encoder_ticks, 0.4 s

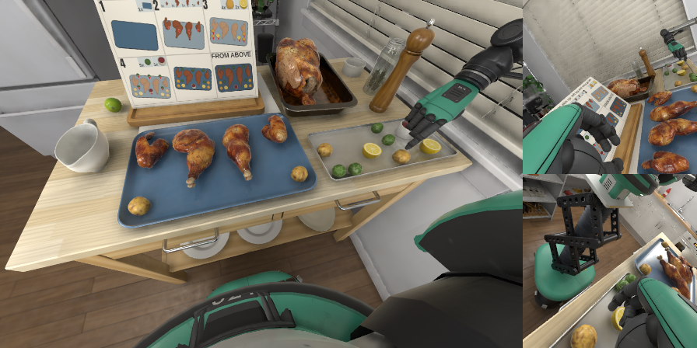R joints 37 86 -29 77 120 -109 -113, 348 -505 86, 0 1 -100, -33 95 1, 35, tips 15 12 124, 15 81 126, 6 43 74, -10 40 66, -22 39 59. L joints 119 65 -103 63 -26 83 120, 530 341 280, 0 -44 -90, -43 81 -39, 14, tips 15 -32 124, 24 -62 125, 6 -61 125, -10 -40 66, -22 -39 60. Torso joints 270. Base. Head -14 49. Camera 116 -20 413, 55 -16 -82, -25 -97 2
2469,3023,1719,2928,3412,811,759,35,15,12,124,15,81,126,6,43,74,-10,40,66,-22,39,59,3397,2784,877,2760,1749,2996,3410,14,15,-32,124,24,-62,125,6,-61,125,-10,-40,66,-22,-39,60,270,0,0,2048,1885,2611

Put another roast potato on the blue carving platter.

2461,3025,1714,2920,3410,825,756,35,15,13,124,15,81,126,6,43,74,-10,40,66,-21,39,59,3398,2783,876,2760,1749,2996,3410,14,15,-32,124,24,-61,125,6,-62,125,-10,-40,66,-21,-39,60,270,0,0,2048,1885,2611
